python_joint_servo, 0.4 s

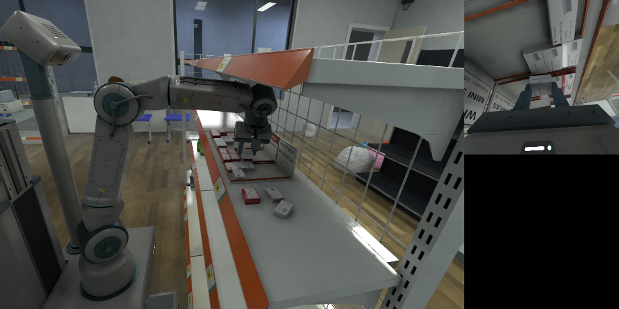R joints -28 9 -32 85 36 87 93, 509 120 1004, 3 51 -86, -99 14 5, 39. Torso joints 258. Base. Camera 290 -560 1280, 22 90 -38, 98 -21 5
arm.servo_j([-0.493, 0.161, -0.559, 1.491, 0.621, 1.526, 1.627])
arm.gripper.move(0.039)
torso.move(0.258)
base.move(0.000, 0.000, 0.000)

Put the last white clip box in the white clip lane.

arm.servo_j([-0.687, 0.235, -0.532, 1.405, 0.644, 1.446, 1.734])
arm.gripper.move(0.029)
